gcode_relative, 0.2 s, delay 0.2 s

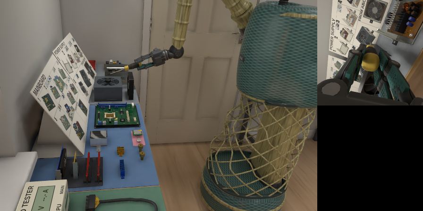R 741 -143 148, 93 8 -35, -35 -3 -94, 28. Base. Camera 807 1332 638, -12 -88 -45, -99 10 7

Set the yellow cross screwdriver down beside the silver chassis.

G91 G1 X-2.5 Y0.6 Z-41.9 A0.3 B-5.5 C-0.1 S0.0
